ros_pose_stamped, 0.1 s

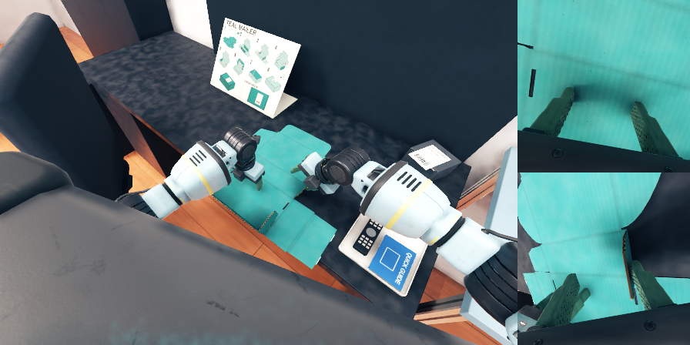R 559 43 822, 30 45 -85, -25 -82 -52, 63. L 535 211 756, 15 -5 -99, -30 -95 0, 69. Base. Head 21 53. Camera 134 26 1385, 56 22 -80, 36 -93 0
right_pose: {position: {x: 0.5591, y: 0.0434, z: 0.8222}, orientation: {x: -0.947, y: 0.162, z: -0.112, w: 0.255}}
right_gripper: {position: 0.0627}
left_pose: {position: {x: 0.5354, y: 0.2111, z: 0.7560}, orientation: {x: 0.985, y: -0.152, z: 0.080, w: 0.012}}
left_gripper: {position: 0.0694}
base: {forward: 0.0000, left: 0.0000, turn_left: 0.000}
head: {pan: 0.366, tilt: 0.924}

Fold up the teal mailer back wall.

right_pose: {position: {x: 0.5680, y: 0.0585, z: 0.8207}, orientation: {x: -0.956, y: 0.160, z: -0.100, w: 0.226}}
right_gripper: {position: 0.0546}
left_pose: {position: {x: 0.5346, y: 0.2108, z: 0.7412}, orientation: {x: 0.985, y: -0.152, z: 0.078, w: 0.015}}
left_gripper: {position: 0.0695}
base: {forward: 0.0000, left: -0.0001, turn_left: 0.000}
